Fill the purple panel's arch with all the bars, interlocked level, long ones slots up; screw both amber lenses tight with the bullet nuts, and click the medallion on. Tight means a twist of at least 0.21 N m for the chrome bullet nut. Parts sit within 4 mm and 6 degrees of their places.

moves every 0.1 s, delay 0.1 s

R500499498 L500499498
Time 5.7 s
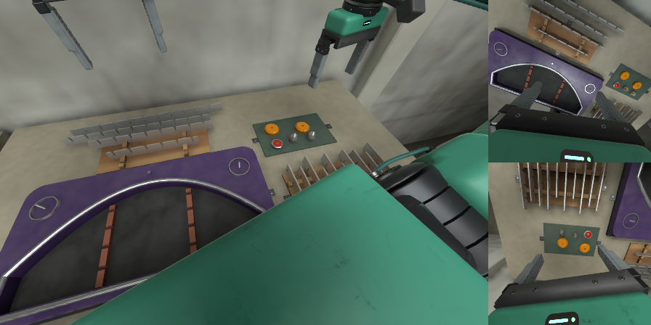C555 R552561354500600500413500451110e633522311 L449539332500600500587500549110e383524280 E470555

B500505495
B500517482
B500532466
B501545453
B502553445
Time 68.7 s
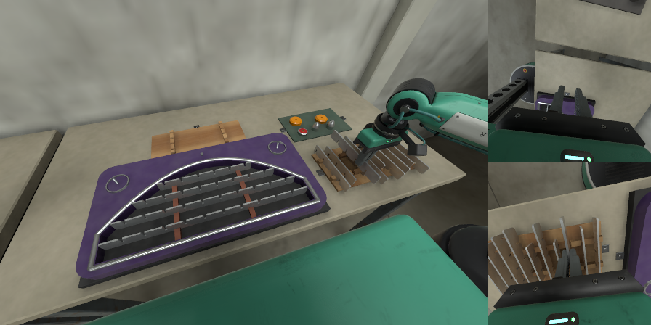C550 R589605339500600501404500473003e655556274 L357563284500600500471500596022e339545200 E483550

R482484497499514500500
R477493497499517500500
R474497496500518500500
R473499496501519500500
R474499495500520501500
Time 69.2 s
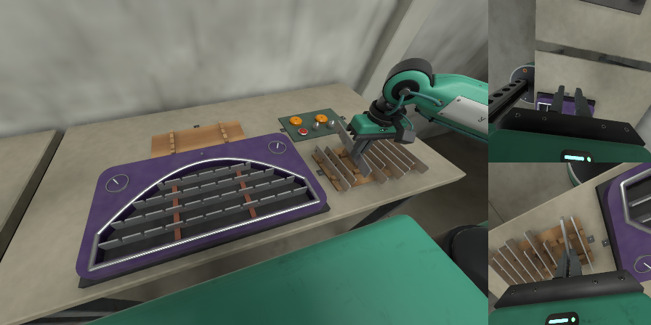C550 R578599338501600500400501501003e652556285 L357563284500600500471500596022e339545200 E483550

R474500495500520501500e491497523
R474500496500519500500e490495525 Le501497500
R473499496500519500500
R474498496500520501500
R474499495500520501500
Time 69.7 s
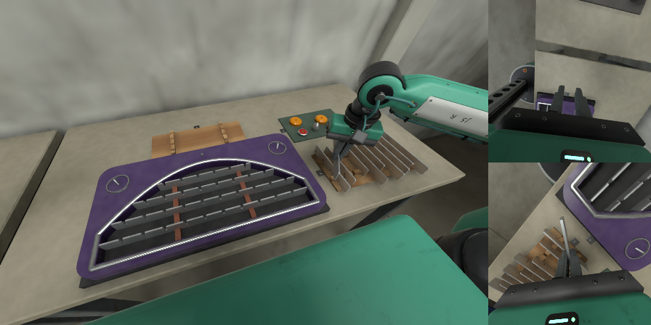C550 R563600336501600500407501537003e646555298 L357563284500600500471500596022e339545200 E483550

R474500496500519500500
R474499496500519500500
R473499496500520500500
R473499496500520500500
R474499496501519501500
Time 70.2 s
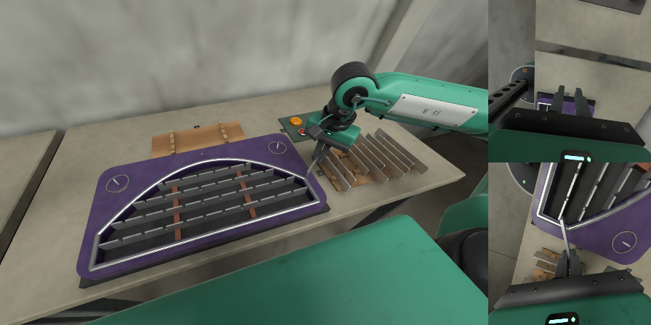C550 R549600334501600499427501568003e637554313 L357563284500600500471500596022e339545199 E483550

R474499496501519501500
R474499495500520500500
R474499496500520500500e477493524
R474499496500519500500
R474499496500519500500
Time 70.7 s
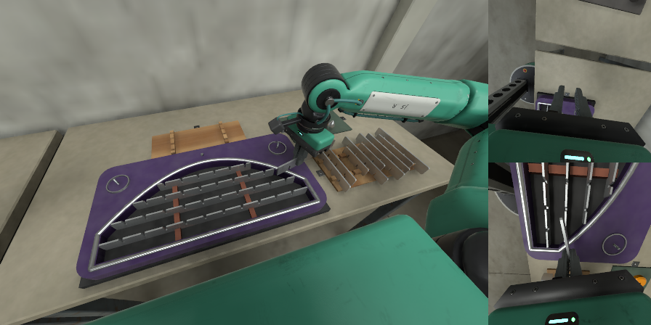C550 R535600333500600500456500590003e625551326 L357563283500600500471500596022e339545199 E483550

R474499496500520501500
R474499496500520501500
R474499496500519500500
R475499495500519500500
R475499496500520500500
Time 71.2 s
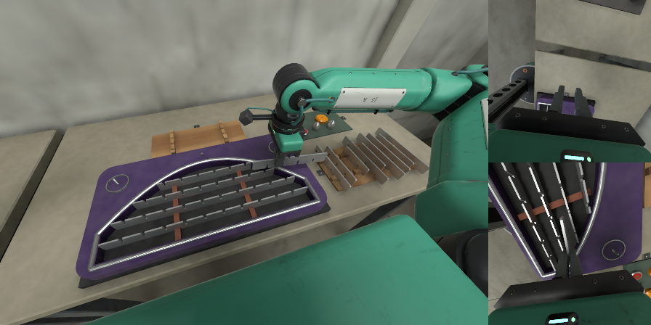C550 R520599331500600500491500600003e611549337 L357563283500600500471500596022e340545199 E483550

R474499496500520500500
R474499496500519500500
R474499496500519501500
R474499496500520501500
R475499496500520500500
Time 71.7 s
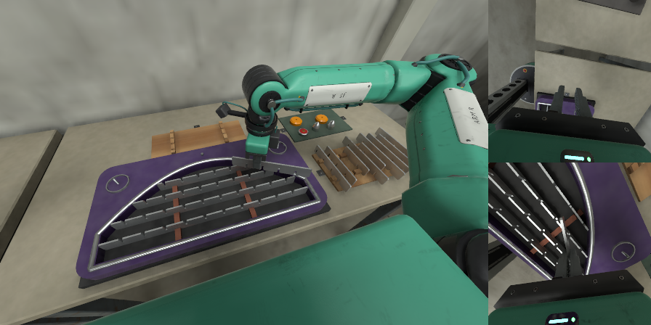C550 R506599329500600499528501596003e596548345 L357563283500600500471500596022e340545199 E483550

R475499496500519500500
R474499496500519500500e471493509
R474499496500519500500
R475499496500520500500
R475499495500520500500
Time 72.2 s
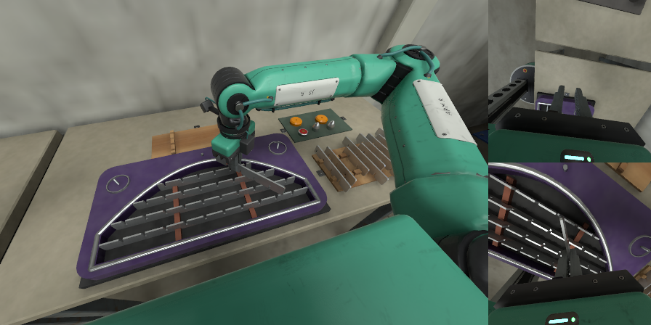C550 R491600328500600500561500579003e580545349 L357563283500600501471500596022e340545199 E483550

R475499496500519500500
R474499496500519500500
R474499496500519500500
R475499496501519500500
R477499496501518500500
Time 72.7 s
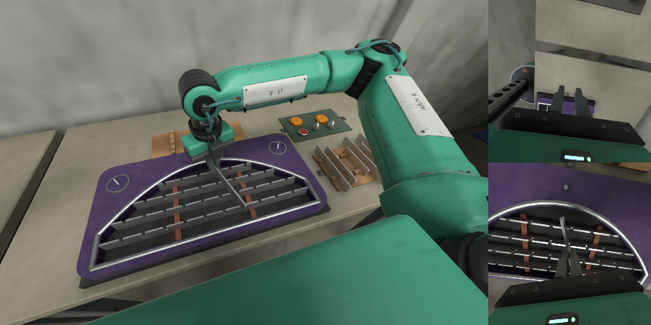C550 R476600326500600500585500552003e564543352 L358563283500600500471500596022e340545199 E483550

R479499496500517501500
R483502497500513501500
R488506498500509500500
R494511498500505500500
R498513499
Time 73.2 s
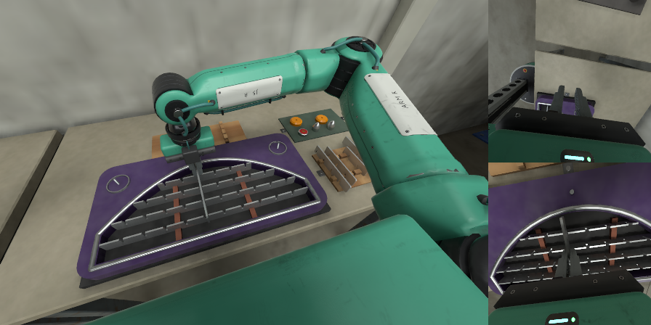C550 R467601325500600500595500530003e556543352 L358563283500600501471500596022e340545199 E483550

R501510499500501501500
R501505499
R501501499500500500500
hold
hold
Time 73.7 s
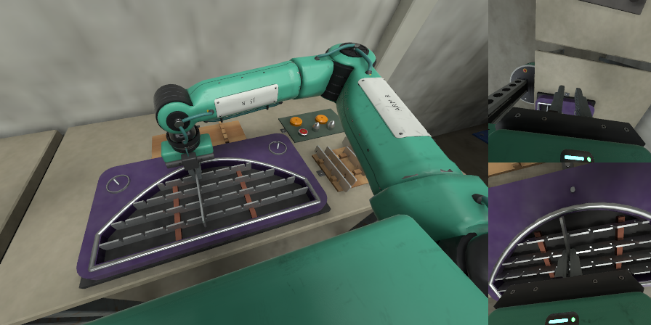C550 R466606325500600500596500528003e555546352 L358563283500600501471500596022e340545199 E483550

hold
hold
hold
R502499500
R503499500
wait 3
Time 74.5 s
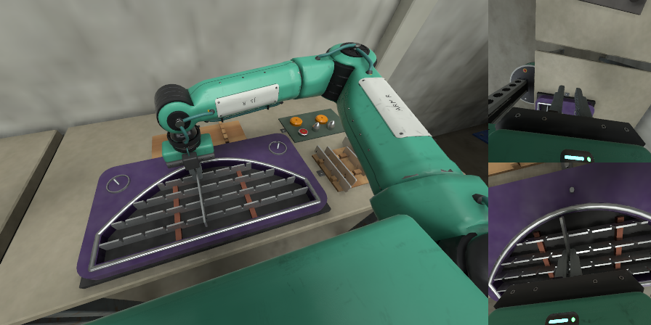C550 R467606325500600500596500528003e556546352 L358563283500600501471500596022e340545199 E483550

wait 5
R501504499
R500509499
R500513499
R501514499
R501516499
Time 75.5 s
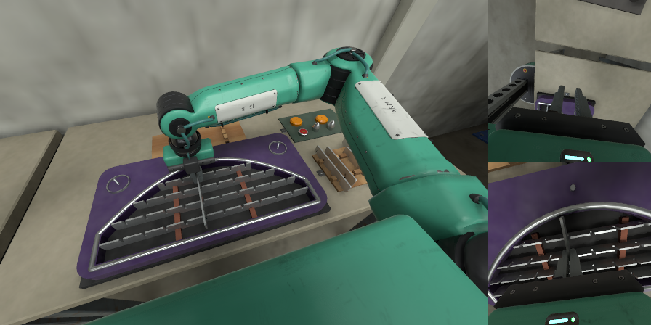C550 R467610325500600500596500528003e555548352 L358563283500600501471500596022e340545199 E483550

R501516499
R501513499
R501510500
R501506500
R501503500
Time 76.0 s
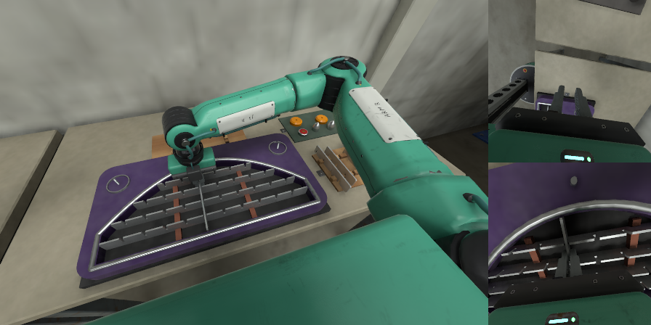C550 R467618325500600500596500529003e555552353 L358563283500600501471500596022e340545199 E483550

hold
hold
R501501500500500500519
R501500500
hold
hold
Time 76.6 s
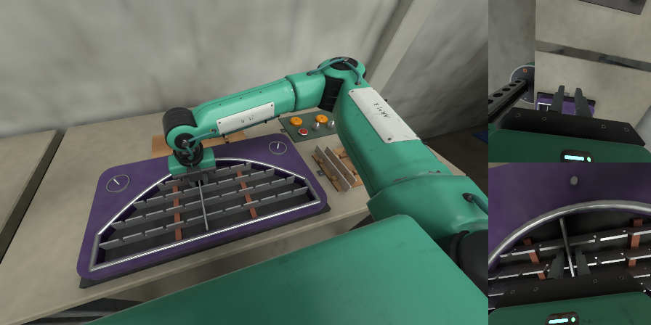C550 R467618325500600500596500529022e555553353 L358563283500600500471500596022e340545199 E483550

hold
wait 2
R501491499
R502482499
R506473500
R512469502
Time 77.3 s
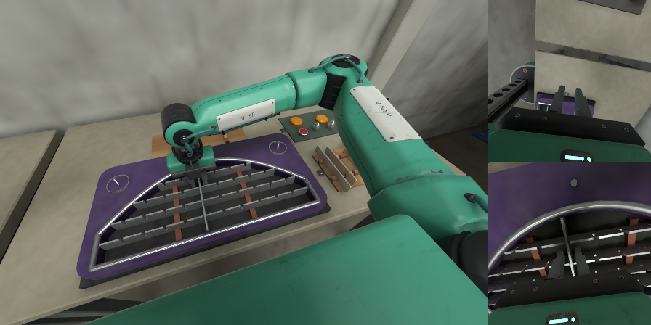C550 R467613325500600500596500528022e556549352 L358563283500600501471500596022e340545199 E483550

R526477505e526484498
R542489508e542492497
R555496511
R563499513
R566500514501500500500
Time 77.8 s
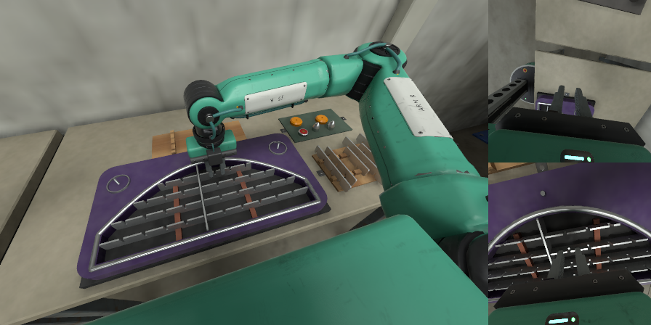C550 R487605329500600500596500528022e581546349 L358563283500600501471500596022e340545199 E483550

R566499514
R567499514e569503470
R567500514e567503464
R567500514e565506458
R567500514e559509454
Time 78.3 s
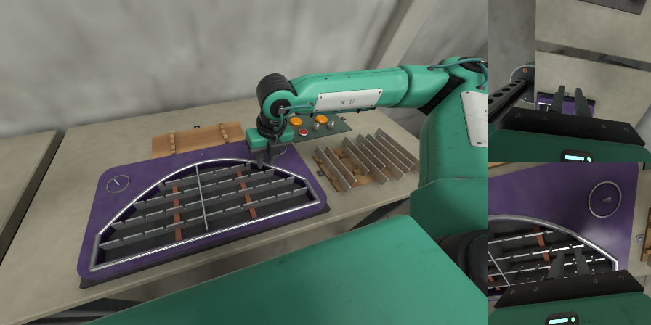C550 R522605337499600501596501528022e619549331 L357563283500600501471500596022e340545199 E483550

R567499514e554509450
R566499514e548507448
R564500513
R560500513500500499500
R550501511
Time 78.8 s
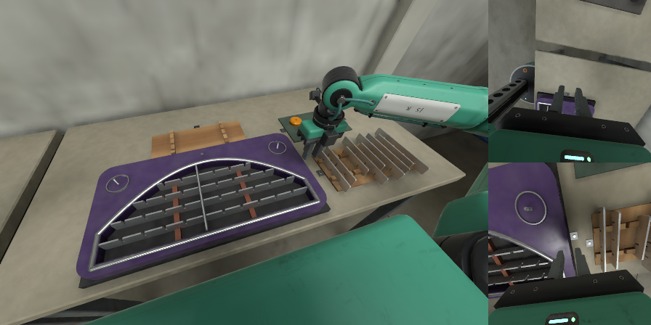C550 R557605344499600500596501528022e643554303 L357563283500600501471500596022e339545199 E483550

R538502508
R523507505
R511510502
R503509501
R501505500
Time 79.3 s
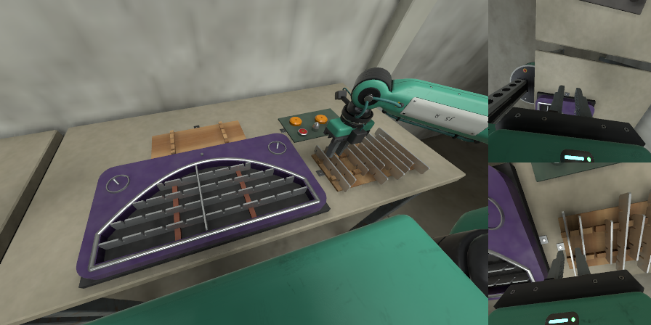C550 R571609347500600500596500529022e648556294 L357563284500600500471500596022e339545200 E483550

R500502499
hold
hold
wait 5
R499499499
hold
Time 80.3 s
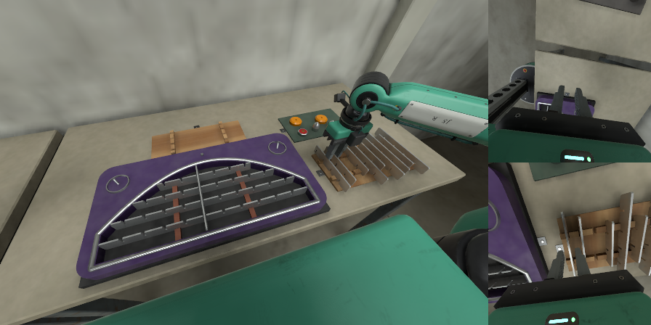C550 R571610347500600500596500528022e648556295 L357563284500600500471500596022e339545200 E483550

hold
R501500499
R501501499
R500506500
R499511500501499500500
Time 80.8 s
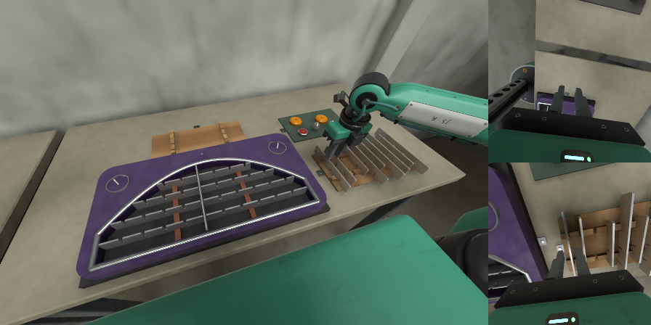C550 R571611347500600500596500528022e648556295 L357563284500600501471500596022e339545200 E483550

R499515500
R500517499
R500516499
R500512499
R500507500
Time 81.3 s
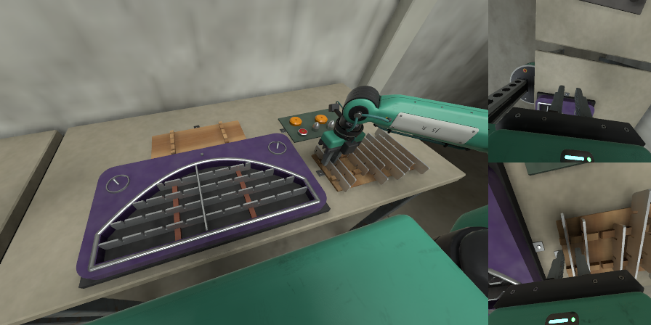C550 R571619347500600501596500529022e648557295 L357563284500600500471500596022e339545200 E483550

R501503500
hold
hold
R500499499500500500478
hold
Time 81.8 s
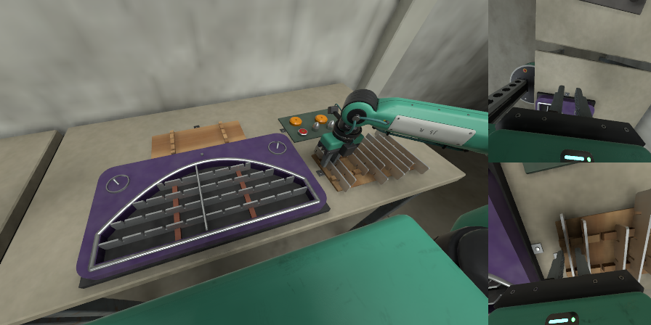C550 R571620347500600501596499529010e648557295 L357563284500600500471500596022e339545200 E483550

hold
hold
hold
hold
R500496499
R500492499
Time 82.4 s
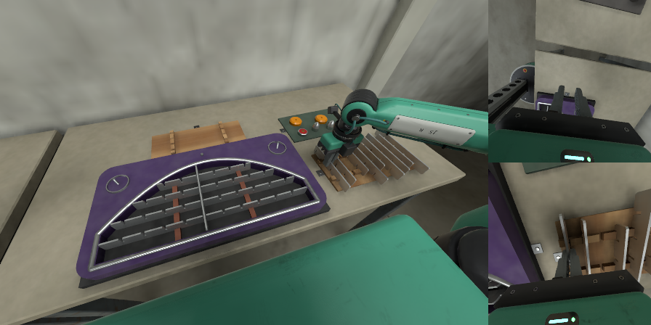C550 R571620347501600501596499529003e647557295 L357563284500600500471500596022e339545199 E483550

R500481499
R499470498
R496464497
R490464495
R478472492e490490518
